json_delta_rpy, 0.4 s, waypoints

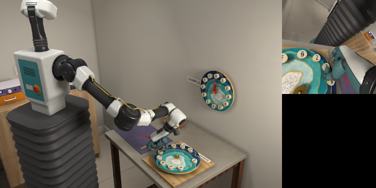R 224 -505 851, 0 0 -100, -54 84 0, 22, tips 16 21 107, 17 73 108, 6 43 73, -10 40 63, -22 40 56. Base. Camera -828 -1084 1729, 77 49 -41, 53 -85 -4

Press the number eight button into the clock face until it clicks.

{"arm": {"position": {"x": -6.5, "y": 9.5, "z": -10.6}, "rotation": {"roll": 0.4, "pitch": -0.3, "yaw": 0.0}, "thumb": {"thumb_x": -0.2, "thumb_y": 0.3, "thumb_z": 0.1}, "index": {"index_x": 0.0, "index_y": -0.2, "index_z": -0.1}, "middle": {"middle_x": 0.0, "middle_y": 1.0, "middle_z": 1.4}, "ring": {"ring_x": 0.0, "ring_y": 0.1, "ring_z": 1.9}, "little": {"little_x": 0.9, "little_y": -1.0, "little_z": 3.3}}, "base": {"forward": -0.1, "left": -0.1, "turn_left": 0.0}}
